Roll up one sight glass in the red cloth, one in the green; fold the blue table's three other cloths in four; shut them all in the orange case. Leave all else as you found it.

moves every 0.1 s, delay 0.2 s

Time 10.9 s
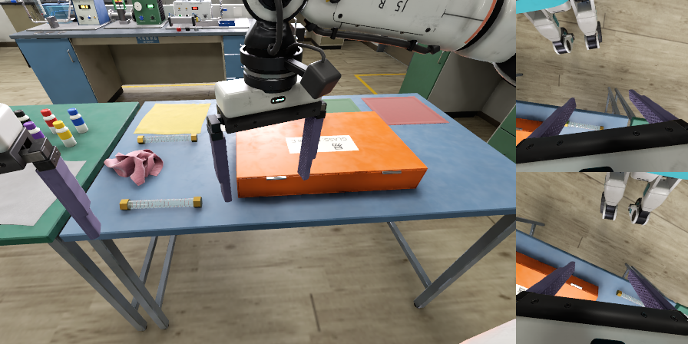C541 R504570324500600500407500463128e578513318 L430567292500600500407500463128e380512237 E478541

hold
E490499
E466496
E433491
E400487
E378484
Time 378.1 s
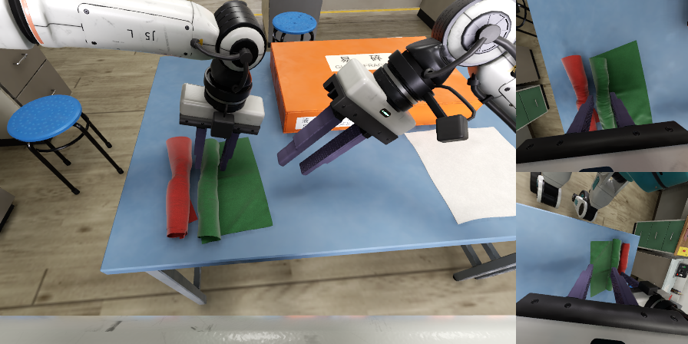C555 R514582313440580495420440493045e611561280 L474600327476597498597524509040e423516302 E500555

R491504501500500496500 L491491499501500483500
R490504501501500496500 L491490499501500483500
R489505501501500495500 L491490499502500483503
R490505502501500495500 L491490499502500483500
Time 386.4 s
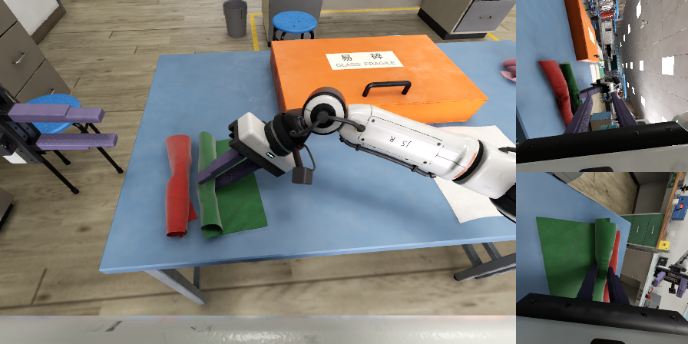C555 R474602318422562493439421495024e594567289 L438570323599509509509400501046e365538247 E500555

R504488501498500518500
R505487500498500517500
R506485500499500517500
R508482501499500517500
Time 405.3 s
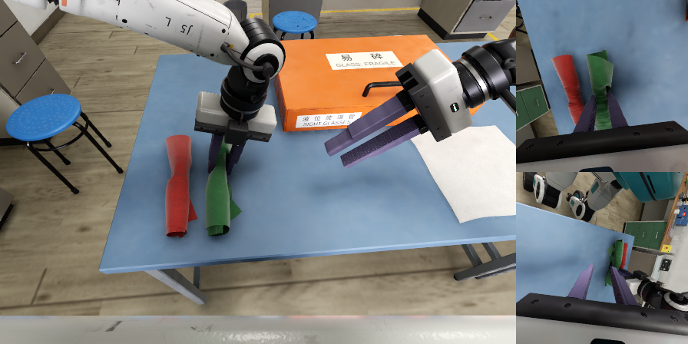C555 R533578315429571494430429494042e622561265 L478605327469595497595531508025e442502300 E500555

L496503499e492506502
L497502500e494506502
Le496503501
hold
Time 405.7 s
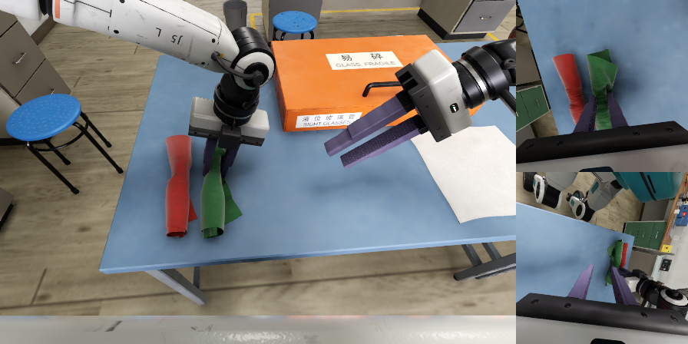C555 R533578315429571494430429494042e622561265 L476607327469595497595531508025e439505301 E500555

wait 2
L500500499
L499501499
hold
L499501500
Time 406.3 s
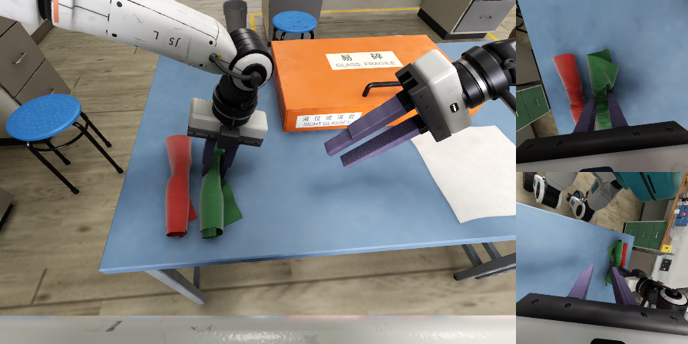C555 R533578315429571494430429494042e622561265 L475608327469595497595531508025e437506301 E500555

L499502500500500499500
hold
L499501500
hold
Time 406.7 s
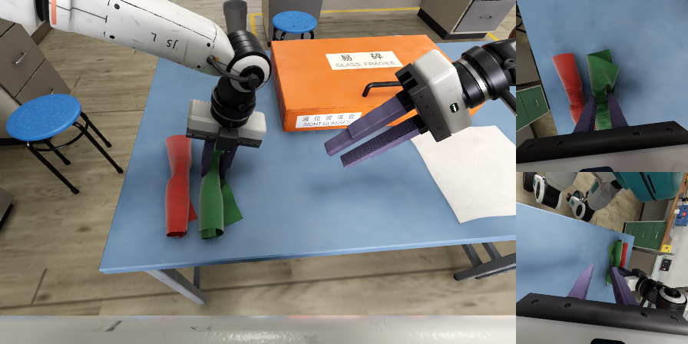C555 R533578315429571494430429494042e622561265 L475608327469595497595531508025e437506301 E500555

hold
hold
L500500500500500500512
hold
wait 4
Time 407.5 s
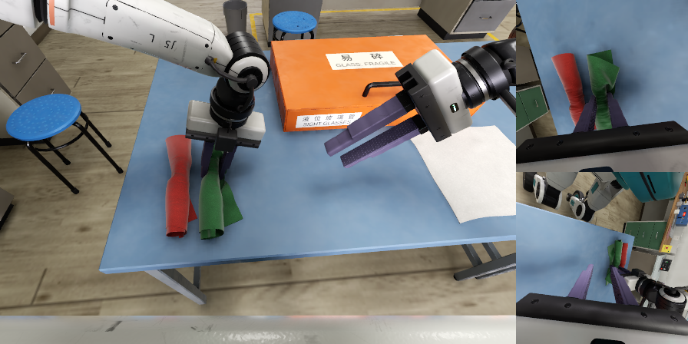C555 R533578315429571494430429494042e622561265 L475609327470595497595530508025e436506301 E500555

hold
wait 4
R499500500 L500498500
R497500500500500499500 L501496500500500500503
R493501500500500498500 L502493500500500500503
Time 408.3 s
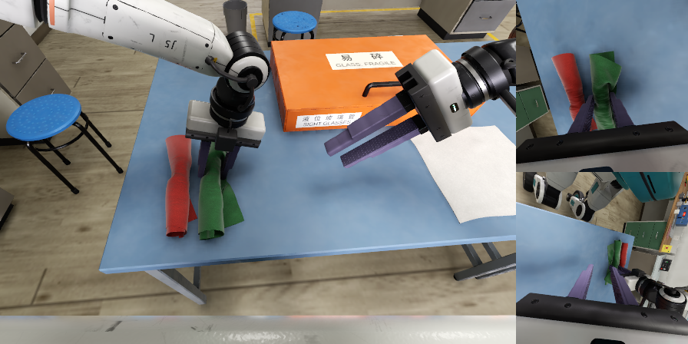C555 R533578315429571494430429494042e622561265 L475609327470595497595531508037e437506301 E500555

R490501499501500497500 L503490500
R487502499501500497500 L504487500
R486502500500500497503 L505485500
R485503500500500496500 L503486501501500499500
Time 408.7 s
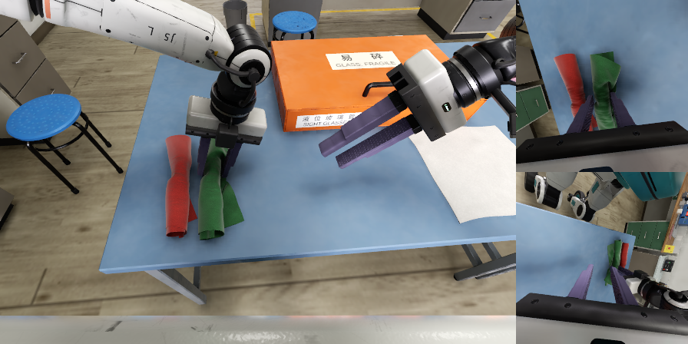C555 R530578315431573494428431493042e621561267 L475606327470595497595531508040e437505301 E500555

R485503500500500495500 L500487500501500496500
R484503500501500495500 L497487500501500492500
R485504500501500495500 L494489500500500488500
R485505500501500495500 L491490500501500486500
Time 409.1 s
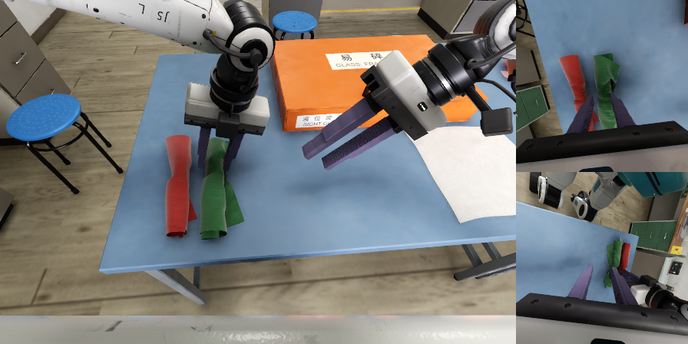C555 R523580315437577494423436493045e615562275 L476599327474596499596526508040e431500298 E500555

R485505500500500495500 L490490500501500484500
R485505500500500495500 L489490499501500483500
R485506501501500495500 L489490499501500483500
R485506501501500495500 L489490499502500483500
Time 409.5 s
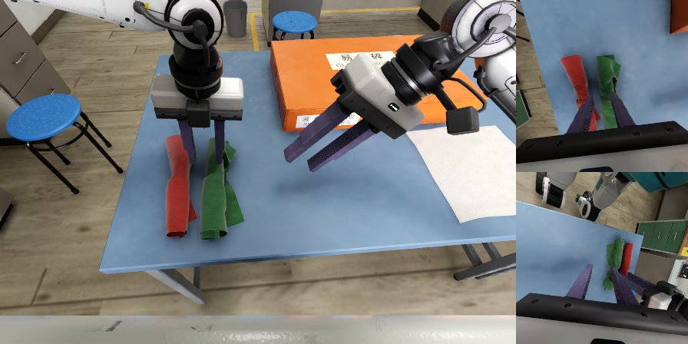C555 R517581315442581495419442493045e610562280 L473595327492600500599508508040e417499295 E500555

R485505500500501495500 L489490500501500483503
R485505500500501494500 L488490500501500483500
R485505501501500494500 L488490499501500483500
R485504501501500493500 L488491499501500483500
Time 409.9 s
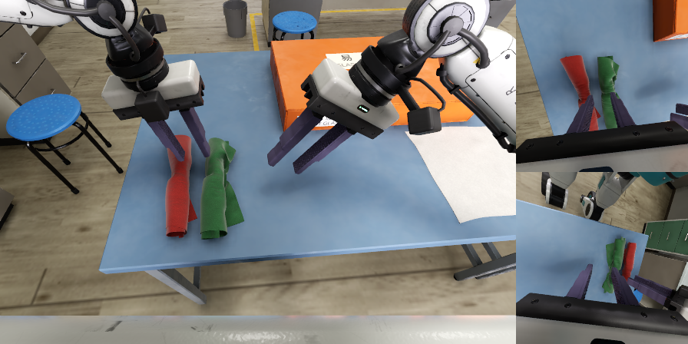C555 R511584315449586495415448493045e604561286 L468590326518598502598482508040e396504285 E500555

R485504501501500493500 L487492499501500484500
R484504502501500492500 L487492499501500483500
R484503502501500492503 L487493498501500483500
R484503502501500491500 L486493499501500483500
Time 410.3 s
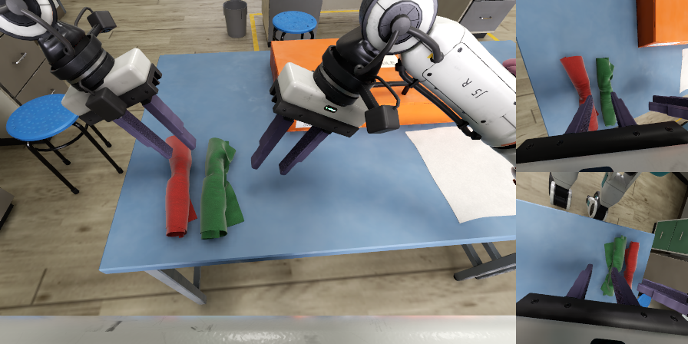C555 R503586315459591497409459492045e592558294 L462586326545589504589454507043e377515270 E500555

R484503502501500491500 L486492499501500483503
R484503501501500492500e474483513 L485492499501500483500
R485503501501500492500e477478512 L485492498502500483500
R484503502501500492500e475482510 L486491498502500483500
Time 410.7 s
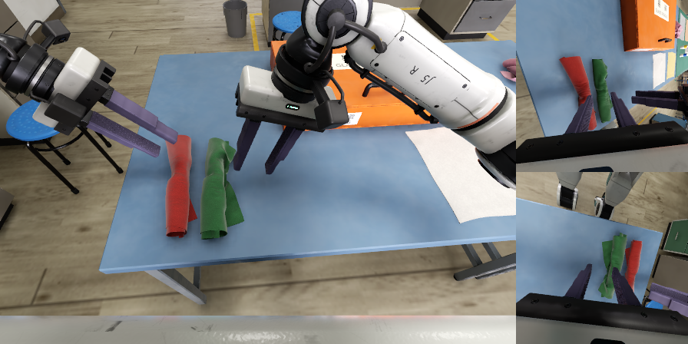C555 R497587316470595497405470492048e583554299 L457583326564576506576435507043e370523261 E500555

R484504501501500491500e472481509 L487491498501501484500
R484506501501500491500e470478508 L487491499501501484500
R483507502501500491500 L488491499502500483500
R483508501501500491500 L488490498502500483500
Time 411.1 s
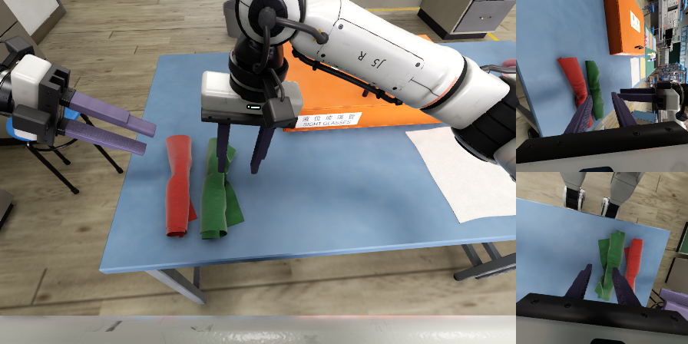C555 R489589317485599499401485491048e568543304 L450578325583555507555417505046e366530251 E500555

R483509501501500490500e466487501 L488490498501500484500
R483509501501500490500e464480500 L488490499501500484500
R483508501501500491500 L488490499502500484500e499504500
R485507501501500492500 L489491499502500485500
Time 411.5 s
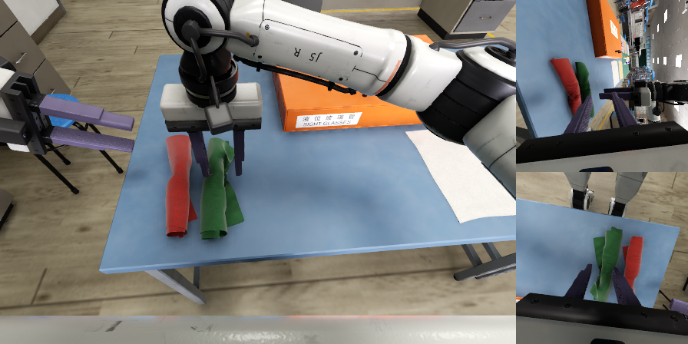C555 R483592317498600500400498491048e557539305 L445575324593535508535406503046e365532248 E500555

R488505501501500493500 L492492499501500488500
R492505501501500495500e481491496 L494496499500500492500
R494502501e489489498 L496497499500500495500
R497501500500500499500 L499499499500500497500
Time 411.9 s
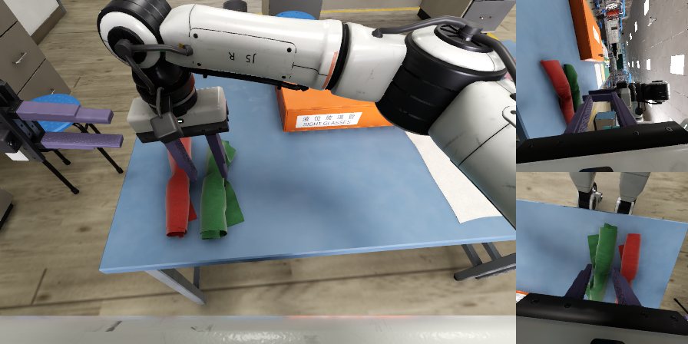C555 R476596318511599501401511492048e542534303 L441571324599514509514401501046e365534248 E500555

R499500500500500500500
L500500500
R500500500
R500500500500500500503
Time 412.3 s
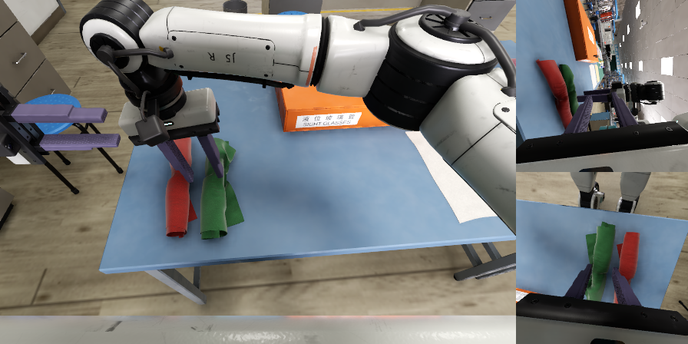C555 R475596318514599501401514492048e539532303 L440570323599509509509400501046e365535249 E500555

R500502500
R501504500
R501506500500500501500
R502509500
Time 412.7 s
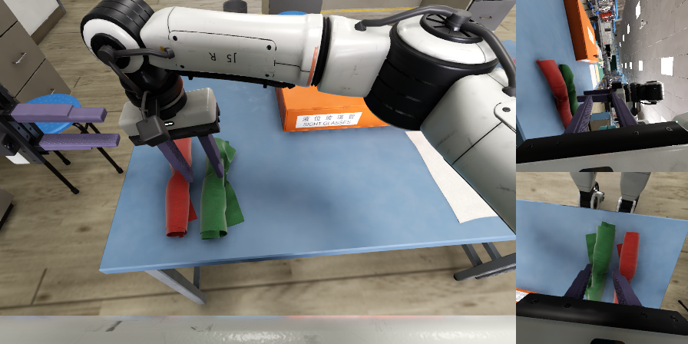C555 R475596318514599501401514492051e539532303 L440570323599509509509400501046e365535249 E500555

R503512500
R502513500500500501500
R502514500
R503514500500500501492
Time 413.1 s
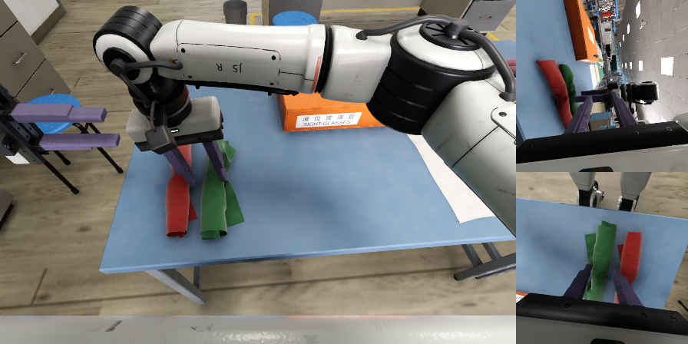C555 R475600318513599501401513492051e541534303 L440570323599509509509400501046e365535249 E500555

R502514500
R502513500
R502510500500500499500
R502507500500500498492
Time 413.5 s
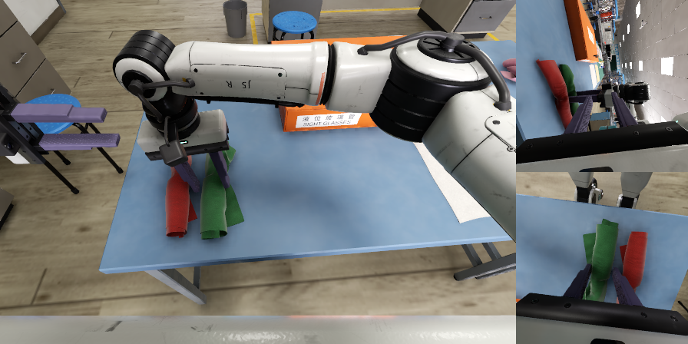C555 R476606318512599501401512492051e542537303 L440570323599509509509400501046e365535249 E500555

R501504499500500497500
R500502500500500497494
hold
R500500500
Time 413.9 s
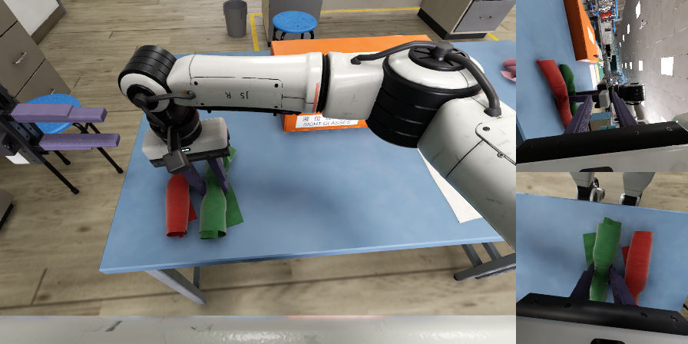C555 R477610318514599501401514492038e541539303 L440570323599509509509400501046e365535249 E500555

hold
hold
R500500500500500500492
hold
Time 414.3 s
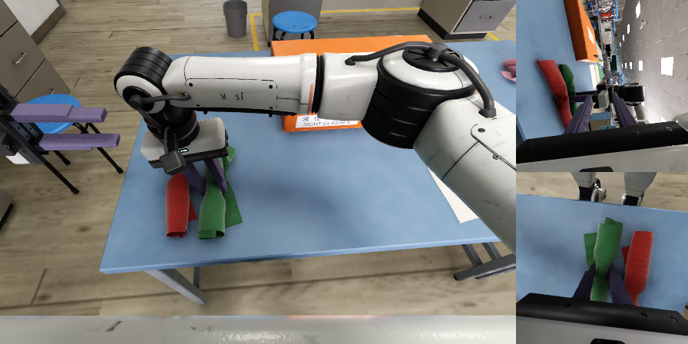C555 R477610318516599501402516492032e540539303 L440570323599509509509400501046e365535249 E500555

R500500500500500500492
hold
R500500500500500500492
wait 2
R500500500500500502500
R500499500500500505500
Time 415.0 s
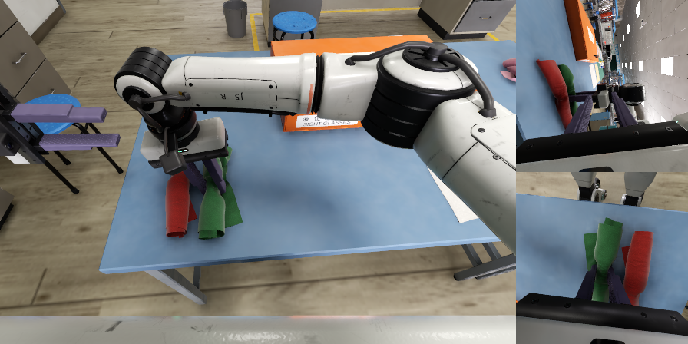C555 R477610318516599501402516491026e540539303 L440570323599509509509400501046e365535249 E500555

R500498500500500508500
R499497500499500511500
R499497500498500515500
R499496500498500517500
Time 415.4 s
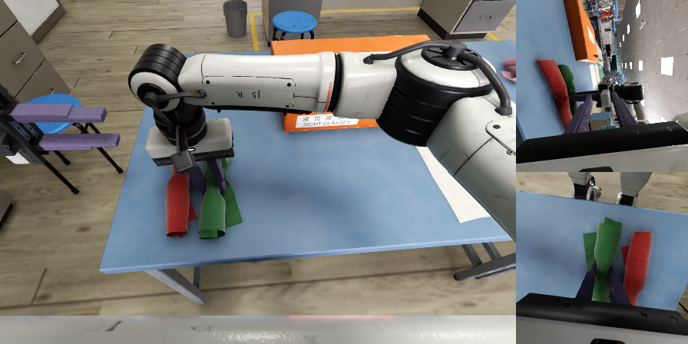C555 R477609318507600501401507491026e545539304 L440570323599509509509400501046e365535249 E500555

R500495500498500517500
R499495499498500517500
R499494500498500518500
R500495500499500518500
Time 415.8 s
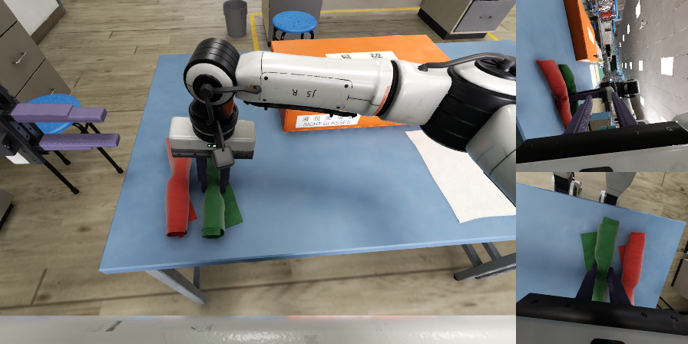C555 R477608318482598499402482492026e561543305 L440570323599509509509400501046e365535249 E500555

R500495500499500517500
R500495500498500517500
R500494500498500517500
R501494500498500517500
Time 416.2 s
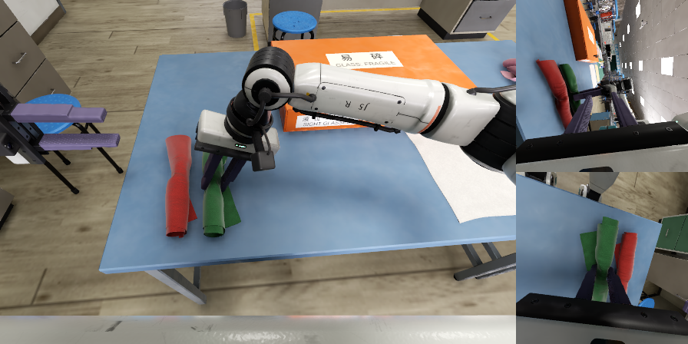C555 R476605318454588496412453492026e580552300 L440570323599509509509400501046e365535249 E500555

R500494500499500518500
R500494499499500518500
R502493500498500518500
R502492500498499518500
